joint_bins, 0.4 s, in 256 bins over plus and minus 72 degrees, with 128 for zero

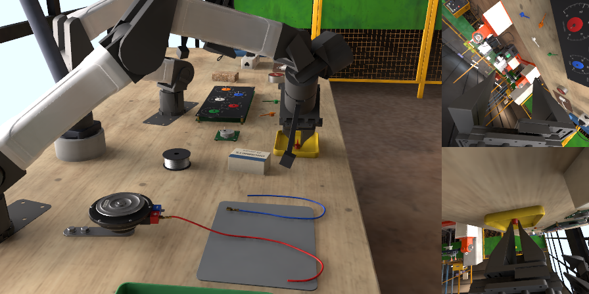R joints 44 56 51 45 54 -48, 419 153 20, -14 68 -72, -98 -20 -1, 11. L joints -61 -76 146 53 54 22, 218 350 168, 85 31 -43, -53 59 -61, 75. Camera 583 -707 369, -33 86 -38, 93 36 -1

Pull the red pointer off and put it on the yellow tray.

128 128 129 128 128 127 81 128 128 128 128 128 128 255
